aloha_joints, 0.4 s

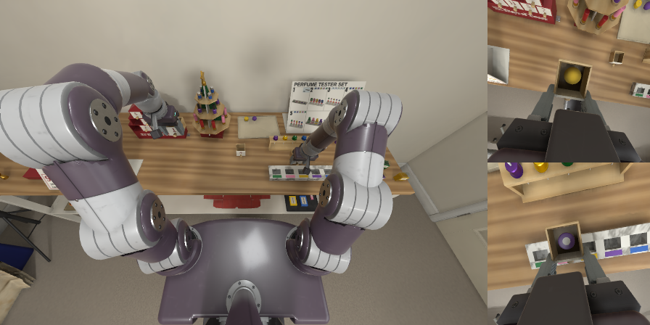R joints 13 23 28 106 23 9 -36, 454 -268 119, 26 0 -97, 0 -100 0, 52. L joints 14 6 11 102 5 47 -17, 456 268 330, 25 -1 -97, -1 -100 1, 52. Torso joints 726. Base. Head 0 57. Camera 13 0 788, 54 0 -84, 0 -100 0
[0.237, 0.098, 0.198, 1.787, 0.094, 0.814, -0.301, 0.55, 0.234, 0.394, 0.485, 1.856, 0.400, 0.163, -0.623, 0.55, 0.726, 0.000, 0.000, 0.000, -0.001, 0.994]

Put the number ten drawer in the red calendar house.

[0.242, 0.100, 0.198, 1.784, 0.097, 0.814, -0.307, 0.44, 0.229, 0.396, 0.479, 1.860, 0.391, 0.161, -0.611, 0.44, 0.726, 0.001, 0.008, 0.000, -0.001, 0.994]
